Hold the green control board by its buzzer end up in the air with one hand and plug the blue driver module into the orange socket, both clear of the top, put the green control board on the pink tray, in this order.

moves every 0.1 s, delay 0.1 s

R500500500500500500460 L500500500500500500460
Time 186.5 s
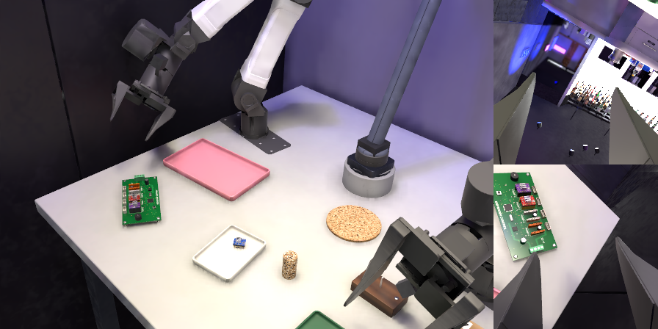C534 R442627461459560431417444501075 L535626343421522443561528426075

R501500497503499501460 L497499504499502499460
R501499493508497503460 L493498511499504497460
R502500489513495505474 L489500520499507495500
R503502486517493506500 L485502527498510492500
R505505484519493506500 L484504530498511491500
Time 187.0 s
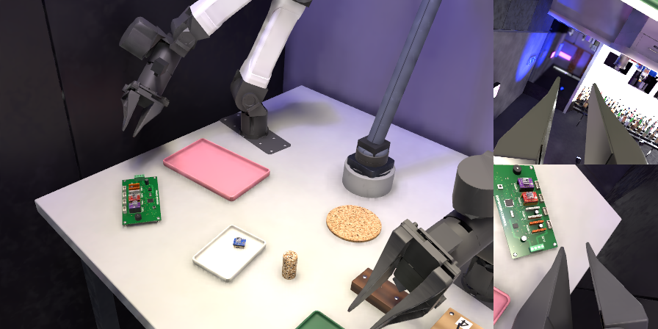C534 R443628458460568438420441488021 L532627349418527450556524421031

R505504484520493507500 L483503530498511491500
R505504484520493507500 L483503530498511492500
R505504484520492507500 L482503532498511492500
R505505484520492506500 L482504532498511491500
R505505484520493506500 L482504532498511491500
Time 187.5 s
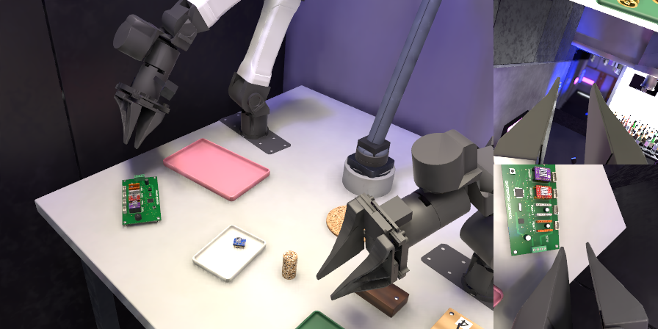C534 R446630450458580457429442460021 L524629364414538465543515411031

R505505484520493507500 L482504532498511491500
R505504484520492507500 L483504531498511492500
R504504484521492507500 L483505531498512491500
R504504484520492507500 L483505531498512491500
R505505484520492506500 L482505532498511492500
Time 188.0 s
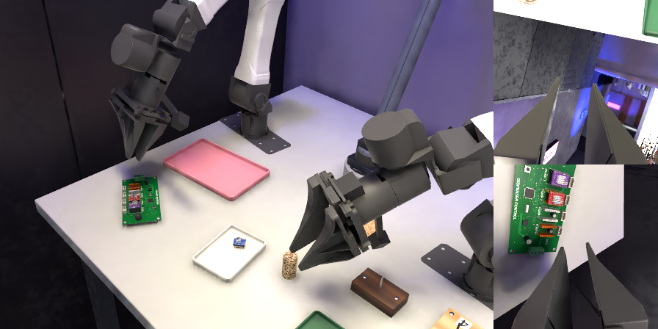C534 R448632443453586479441452435021 L516631379415550480527507404031

R506505484520492506500 L482505532498511492500
R505505483520492507500 L483506532498512491500
R505505483520493507500 L483507532498512491500
R505506484520493507500 L483508533499512491500
R505507484520493506500 L483509532499512492500
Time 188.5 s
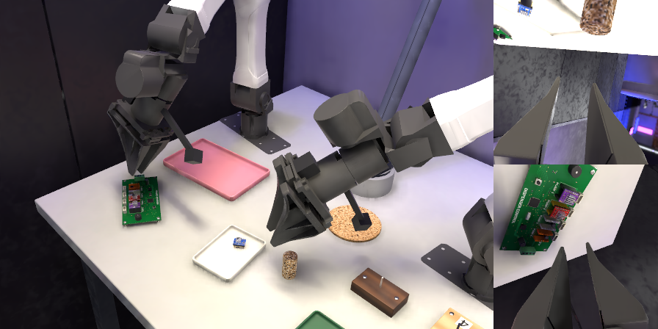C534 R450635435445583501454471416021 L508634395421561494509502400031

R505508484520492506500 L483509532499512492500
R504508483520493507500 L484510532498512491500
R504509485519494507500 L485511530498511492500
R504510487516494505500 L487513526499510493500
R503511490511496504500 L491513519499507495500
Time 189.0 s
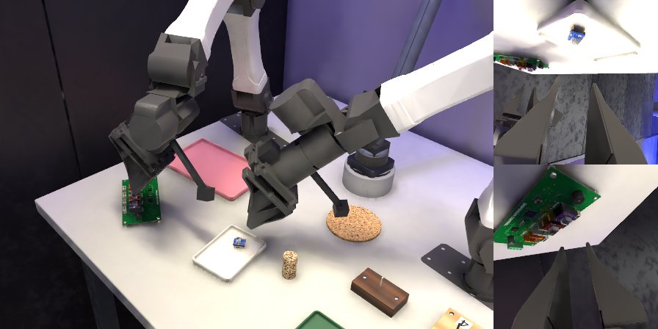C534 R452639428436575518466494406021 L501639408429570506491500400031

R501510492507497503500 L494511512500505497500
R500508494 L498507507
R500504497
hold
hold
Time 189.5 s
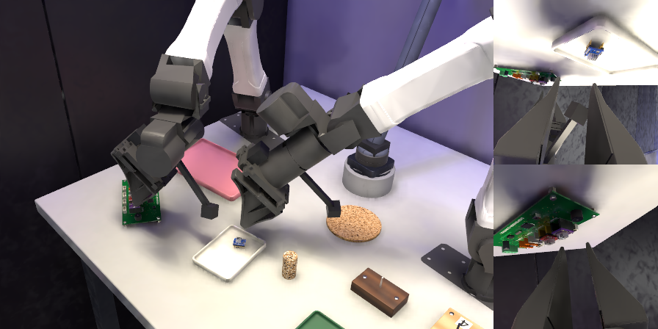C534 R452642426434572521468499405021 L499642411431572509488500401031

R497506497501499500500 L495507497500502499500
R495513496502499499500 L493514492500503498500
R496518496503498498500 L494520491500503496500
R496518499503499498500 L496520491500503497500
R497514501 L498517495500502498500
R498512501 L499513497
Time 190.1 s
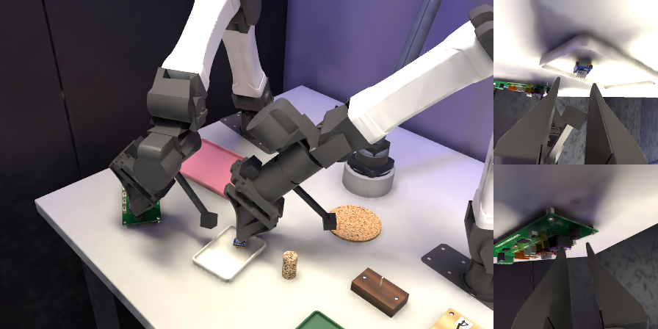C534 R451648425435573523470503405021 L497649408435575511484501401031

R499509502 L500509499
R499508501 L501507500
hold
hold
R500503502 L500502499
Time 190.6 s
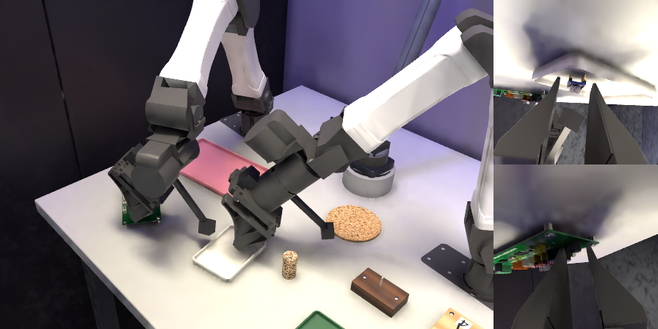C534 R451650425435573522470502405021 L497651408435575511484501401031

hold
R499503502501500499479 L500502500500500500469
R500503502
hold
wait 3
R505488505501498500500
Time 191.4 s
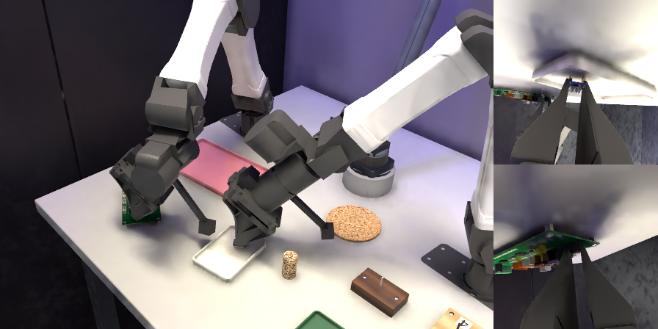C534 R451650425435573522470503405010 L497651408434575511484501401014

R512474509500494500500 L501500500
R519462511499489500500 L505486499500502500500
R525458509498483500500 L509468497500503501500
R528463507499480500500 L513450499501508502500
R529472509500479500500 L513442501501514502500
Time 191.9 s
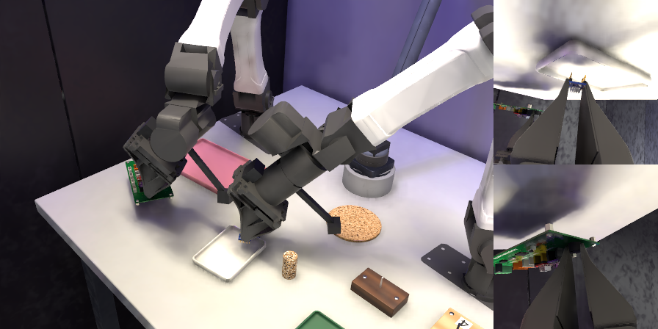C534 R460636428433573508489501401010 L501643407435575514479501402014

R529479508501479500500 L512446503501518501500
R529481507501479500500 L509454505501521500500
R528482504500479501500 L506465507501521500500
R527483503499479501500 L503471508501522499500
R527485503499479501500 L500474508501522500500
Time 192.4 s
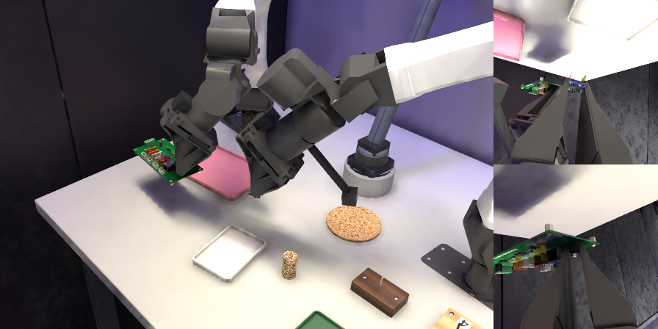C534 R473628431434574486523502403010 L504623410444574536449503414014

R527487503499479500500 L497476508501521501500
R528489503499479500500 L496479509501521501500
R527490502499479501500 L495482510501522500500
R527490500499479501500 L493484510502522500500
R526491500499479501500 L492486510502521500500
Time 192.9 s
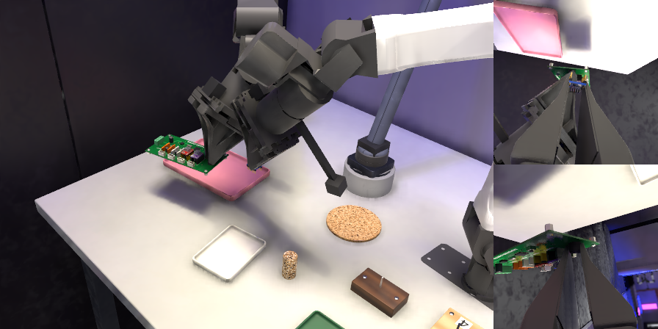C534 R486623432443574464554501416010 L503613414459573554422503437014

R527491499499479500500 L491488510502521500500
R527493499499479500500 L490490511501522500500
R527494498499479500500 L488493512501522500500
R527495498499479501500 L486496513502522500500
R526496496498479501500 L483501513502522500500
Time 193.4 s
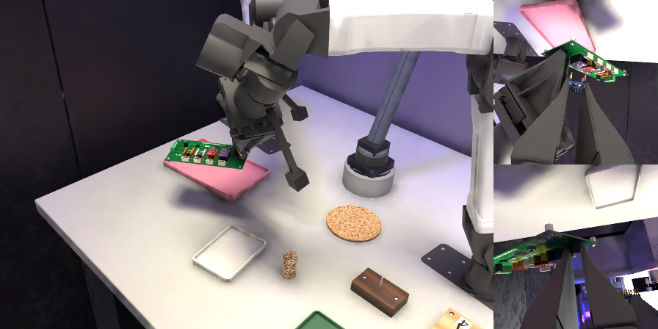C534 R499621432459575448579500439010 L498609419481572566405504468014

R525498494498480500500 L480507514502521500500
R521502493499482500500 L477514514502518500500
R516505492499485500500 L477519513501514500500
R509506491499490501500 L481518510501508501500
R503506491499494501500 L486513507501504501500
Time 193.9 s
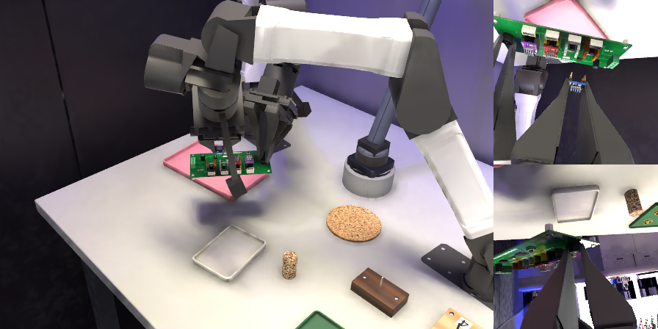C534 R508623430475575439592500462010 L488615425498571570400504493014

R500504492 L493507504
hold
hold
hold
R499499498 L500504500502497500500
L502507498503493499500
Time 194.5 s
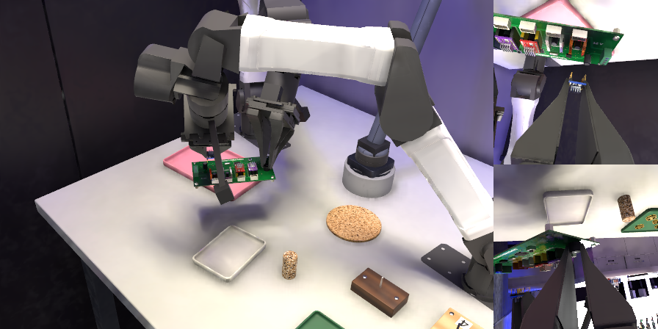C534 R509624428476575438593500464010 L486617425497571571400503493014

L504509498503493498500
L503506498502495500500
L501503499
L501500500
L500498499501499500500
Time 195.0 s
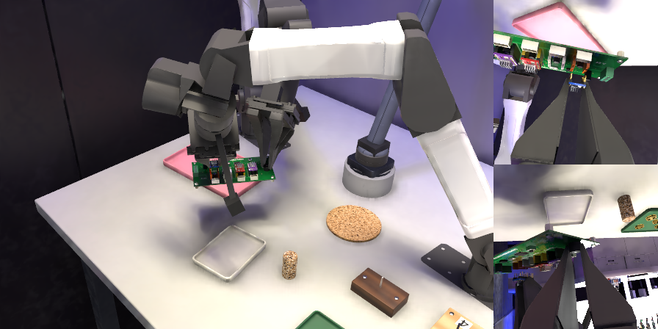C534 R509624428476575438593500464010 L487621425494569572401505486014

hold
hold
L501497499507499501500
L501497498512499501500
L501498498512499501500
L499498500507500501500
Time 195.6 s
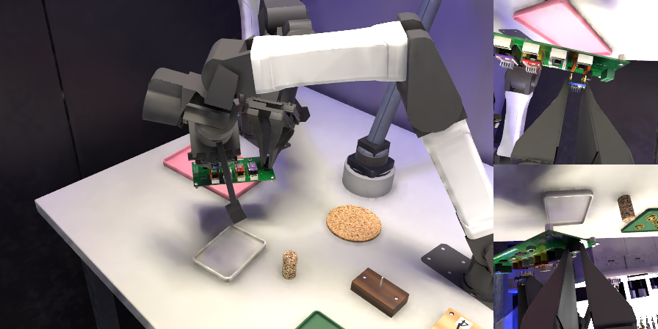C534 R509624428476575438593500464010 L487621424493561579401507486014

L500497501504500501500
L500497500
hold
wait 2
L499499501500500500500
L498500502500500499500
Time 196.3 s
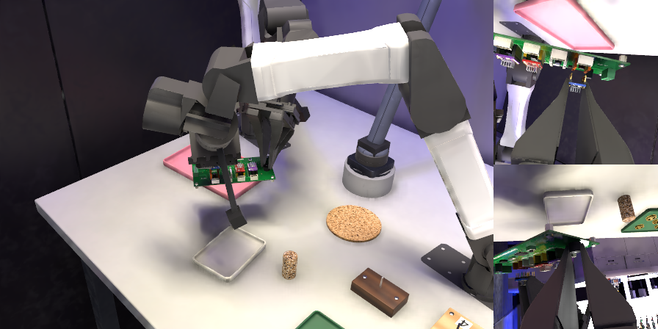C534 R509624428476575438593500464010 L487621425493559581401507486014

hold
L498501500
L499502500
L499503500
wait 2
L500502501
L500502502500500500500
hold
L500503501
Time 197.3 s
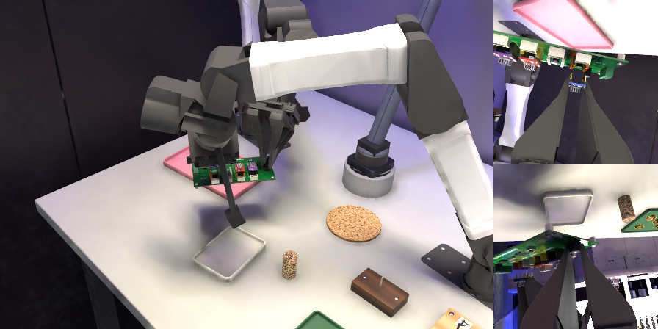C534 R509624428476575438593500464010 L487621425493559581401507486014

L501504500
L501505500499500500500
L501507501499500499500
L500508499499500498500
hold
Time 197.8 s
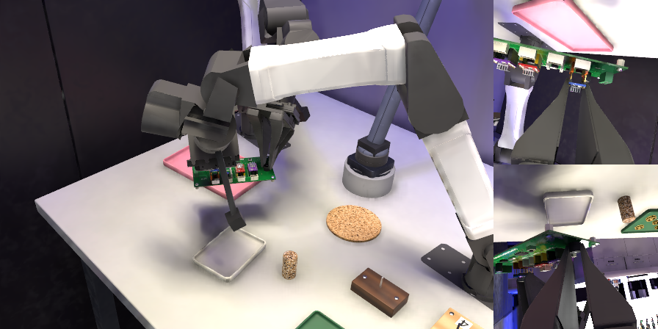C534 R509625428476575438593500464010 L487622425493559581401508486014

hold
L500506500499500499532
L500505500
hold
L500504500
L500500500499500500500
L499495499
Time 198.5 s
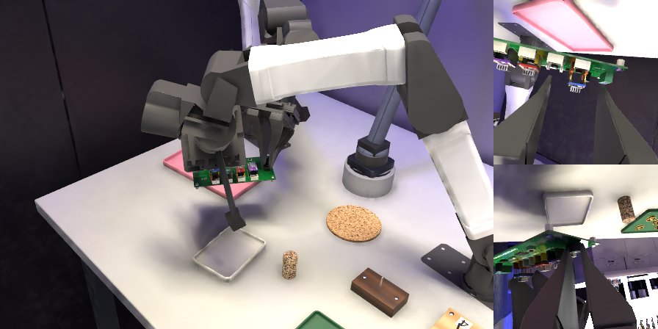C534 R509625428476575438593500464010 L487622425493559581401508486046

L497489495500500501500
L495484492500501504500
L494485487501502511500
L494488484501502516500
L496491484501502520500
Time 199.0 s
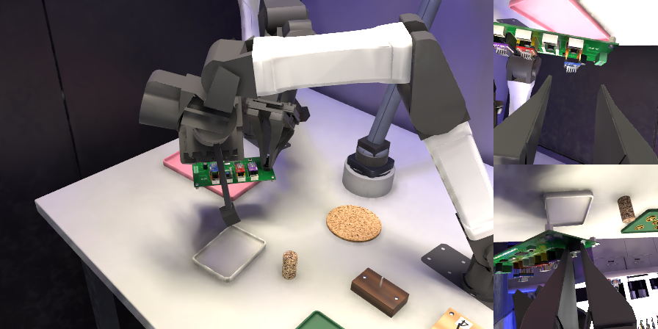C534 R509625428476575438593500464010 L485617421488557581401497488046

L497493487502503521500
L499495490502504521500
L499497492502504521500
L500499493501503521500
L501500493501503521500
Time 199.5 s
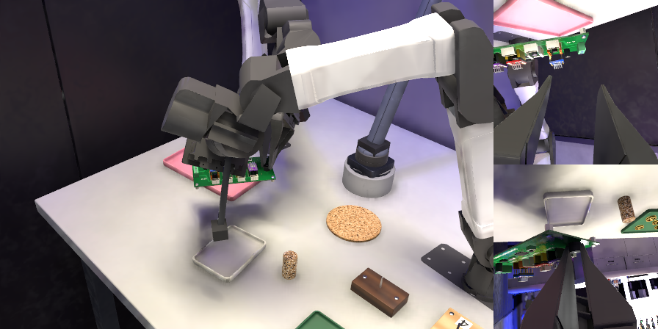C534 R509625428476575438593500464010 L484616416474549583407464492046

L501500493502503521500
L501500494502503521500
L501501495502503521500
L502501495501504521500
L502502496501504521500
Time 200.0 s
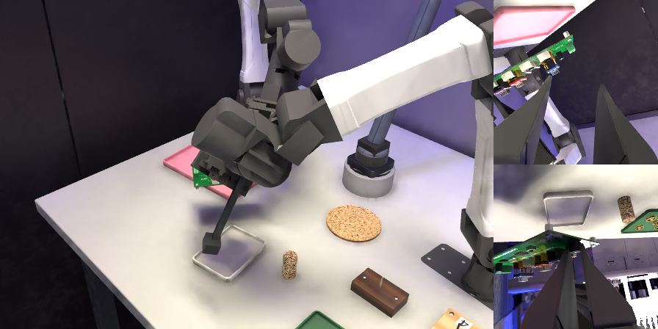C534 R509625428476575438593500464010 L484617413464536586423436495046

L503502496501503521500
L503502497502503521500
L503503497502504521500
L503506498502504520500
L504508498502503520500
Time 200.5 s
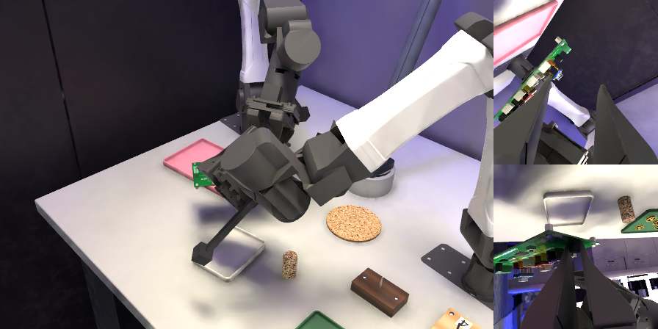C534 R509625428476575438593500464010 L485619411459521589448415496046

L505510499501503520500
L506510500501503519500
L506509501501504519500
L507509503502504520500
L509510506501504518500
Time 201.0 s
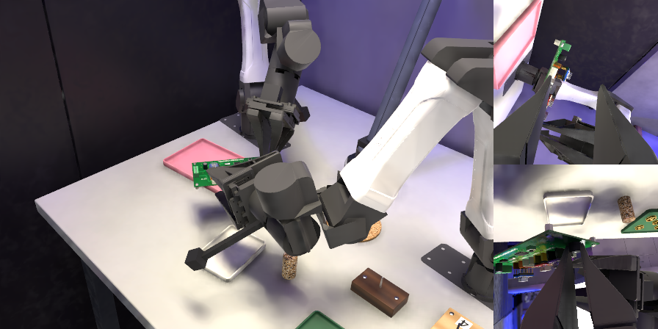C534 R509625428476575438593500464010 L486622411459506591479402496046

L510510509501503514500
L508508508501502509500
L507507509501501505500
L505506506500501502500
hold
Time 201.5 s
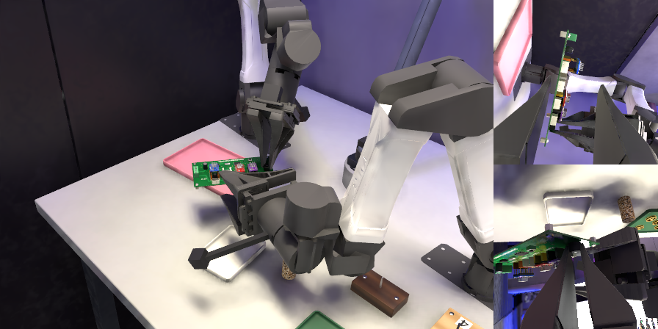C534 R509625428476575438593500464010 L489625415460499592493400496046

hold
L492503508500500501500
L484503514500500502500
L481502520
L484500522
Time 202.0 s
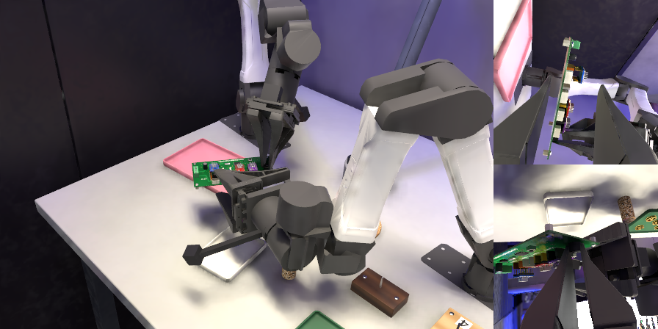C534 R509625428476575438593500464010 L485626419461498592495400496046

L488500520
L491501516
L494502510
hold
L498501502
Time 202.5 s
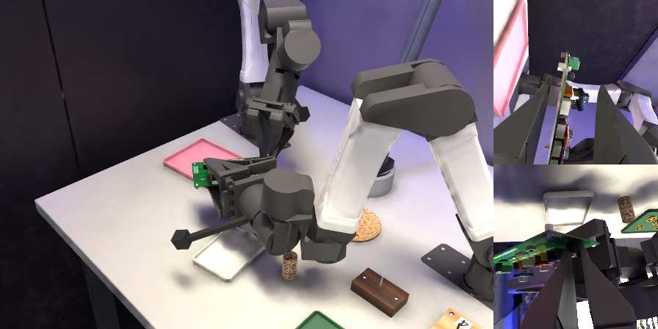C534 R509625428476575438593500464010 L482626425461498592495400496046

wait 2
L500503501499499500493
L502504502
L502504502500500500493
L502503502
L501504502500500499493
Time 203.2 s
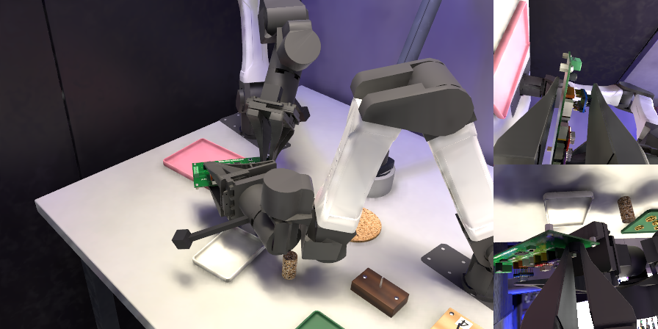C534 R509625429476575439593500464010 L482627426460498592496400496032

L501503502
L501504502500500498493
hold
L500502502500500500493
hold
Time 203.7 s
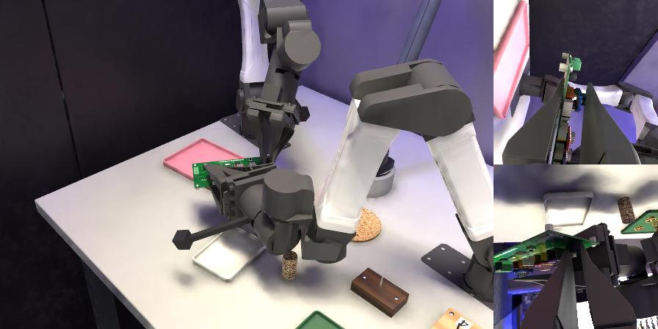C534 R509625429476575439593500464010 L482627426460498592495400496020

L500501503500500500493
hold
hold
L501501501500500500526
L502500500
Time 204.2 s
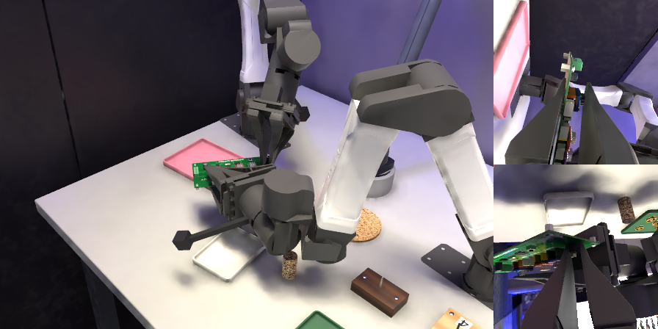C534 R509625429476575439593500464010 L482627426460498592495400496020

hold
L502499500
L503498496500501501500
L506496490
L510496480
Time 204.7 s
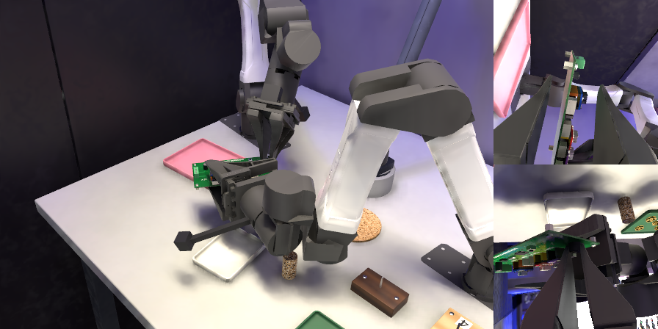C534 R509625429476575439593500464010 L483627425461498592495400496045

L514498472500499500500
L515497473502496497500
R499498498498501501500 L513495478505493493500
R497497502498504501500 L511493488507492489500
R494497507498508501500 L509493495508490486500
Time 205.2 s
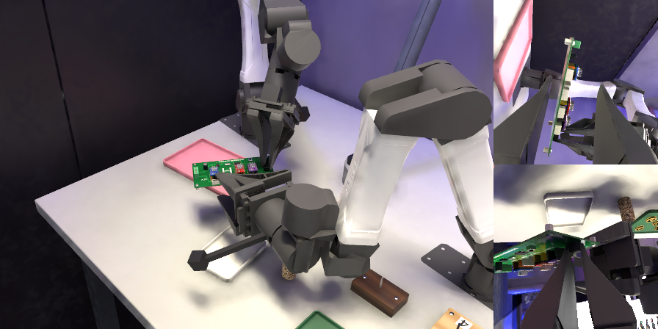C534 R509625429476575439593500463010 L488626414455497589489401491045

R493498512498512501500 L508492496509489485500
R491500515498514501500 L507492498509488485500
R490502517498515501500 L507493498509488485500
R489503518499516501500 L507493498509488485500
R490504517499516501500 L508494497510489485500
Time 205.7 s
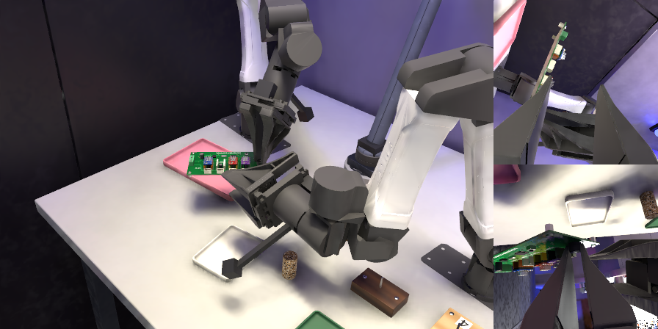C534 R505626436463574444584500446010 L492623413439498579470408474045

R490505517499516501500 L508495497510488484500
R490505518499515502500 L508495497509488484500
R489506518499515502500 L507494497509489485500
R489507518499516502500 L506493497509489485500
R489508518500516501500 L506492497509488485500
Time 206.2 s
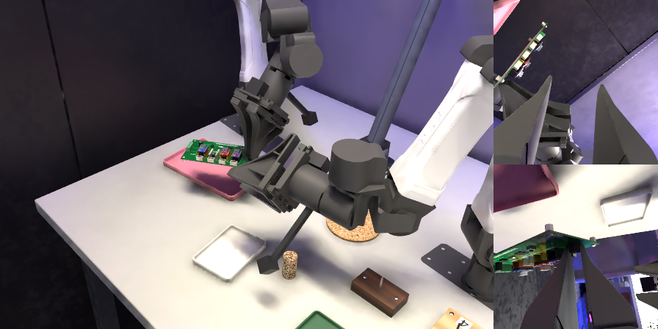C534 R501629444450574455568501426010 L495620411426503567456423454045

R490510518500515501500 L506491497509488485500
R490513519501515502500 L506490497510488486500
R488516520501516502500 L507491497510488486500
R488518519501516502500 L507493497509489486500
R491520515500513502500 L507493498508490487500
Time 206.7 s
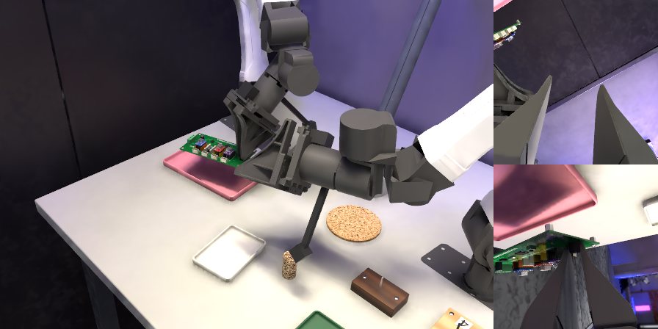C534 R497635453440574470547502412010 L498617410416513553450443435045

R492521511499510502500 L506494498507491490500
R494517507499507502500 L504495499505494493500
R496512504 L502496499503496495500
hold
hold
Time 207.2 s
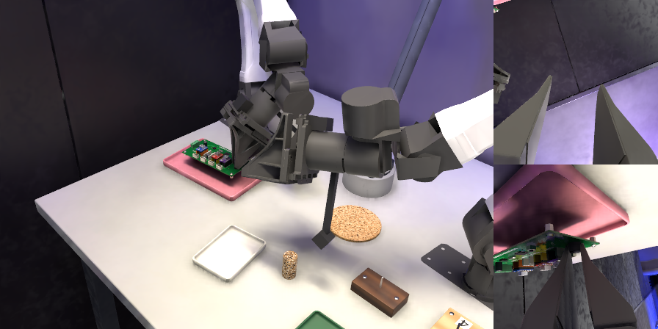C534 R495644456437574477536502407010 L500615409413522545450455426045

hold
R498503500500500500500
R498507500499499498500
R499510500
R499511501500500500500
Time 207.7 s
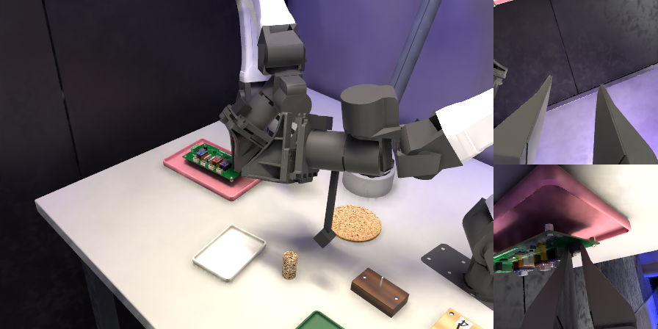C534 R495646457438575476536501407010 L500615409413522545450456425045

R498510501
R497509501
R499508500
R500508500
R500508502501500499500
